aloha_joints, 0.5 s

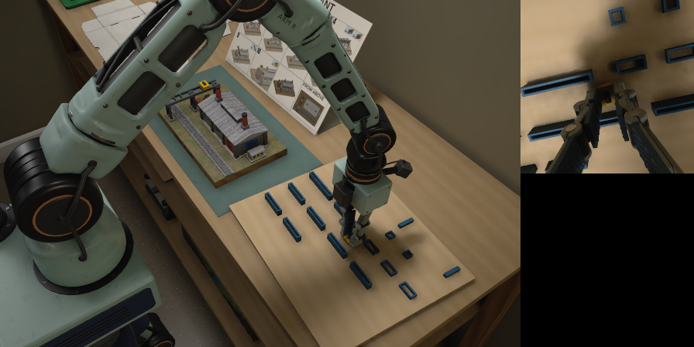R joints 5 46 -10 105 15 30 -21, 500 -109 39, 0 0 -100, -6 -100 0, 17. Torso joints 424. Base. Camera 22 -524 871, 37 58 -73, 83 -55 -2
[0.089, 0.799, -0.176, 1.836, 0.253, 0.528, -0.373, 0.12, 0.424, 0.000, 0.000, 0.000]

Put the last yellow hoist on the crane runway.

[0.077, 0.734, -0.193, 1.849, 0.238, 0.580, -0.361, 0.00, 0.424, 0.000, 0.000, 0.000]
